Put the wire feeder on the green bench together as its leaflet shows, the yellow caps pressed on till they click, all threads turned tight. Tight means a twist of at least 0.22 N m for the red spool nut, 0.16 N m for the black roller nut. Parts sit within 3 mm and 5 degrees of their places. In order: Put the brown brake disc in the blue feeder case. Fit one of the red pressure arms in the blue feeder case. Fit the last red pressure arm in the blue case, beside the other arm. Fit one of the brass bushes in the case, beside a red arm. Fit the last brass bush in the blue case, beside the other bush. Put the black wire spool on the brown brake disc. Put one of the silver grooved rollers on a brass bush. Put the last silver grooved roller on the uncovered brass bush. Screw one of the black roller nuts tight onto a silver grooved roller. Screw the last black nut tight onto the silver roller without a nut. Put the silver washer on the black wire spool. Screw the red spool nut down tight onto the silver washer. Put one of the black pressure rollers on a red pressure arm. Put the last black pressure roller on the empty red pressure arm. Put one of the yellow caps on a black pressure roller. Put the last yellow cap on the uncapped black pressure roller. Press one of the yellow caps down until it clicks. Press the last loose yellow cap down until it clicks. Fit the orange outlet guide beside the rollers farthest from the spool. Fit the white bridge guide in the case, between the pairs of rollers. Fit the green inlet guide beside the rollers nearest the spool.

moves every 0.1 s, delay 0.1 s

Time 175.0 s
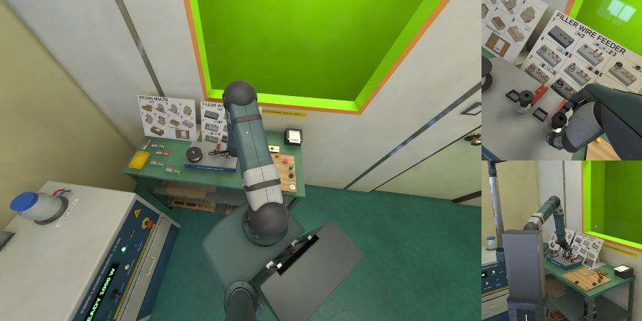C556 R477707406474597502510500600020t516524624i515576626m506543574e496571357 E465556

R511500529500504500500i500490499
R491501526500499500500i500497500
R478501510500496500500i500501500
R472499502500494500500
R470500503501494500500t509503501i500501500
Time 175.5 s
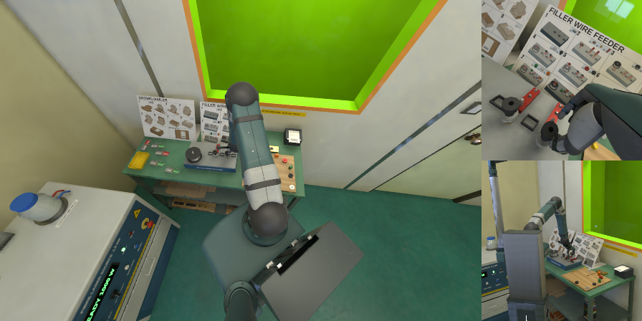C556 R472707415474597501508501600024t508518624i515570625m506543574e493573359 E465556

R478501490501495500500t510507500
R492501472500497500500t506507500
R510499474500501500500t501502500
R522499489500504500500t498500500
R528501497500506500500
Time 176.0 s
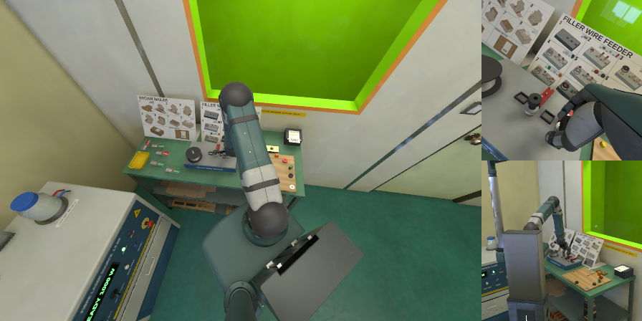C556 R471707408474597502505499600019t517525625i517574626m506543574e492572358 E465556

R531502496499507500500
R525501510499506500500i499490499
R511499529i500490499
R490500526501496497500i500498500
R476501510502489495500
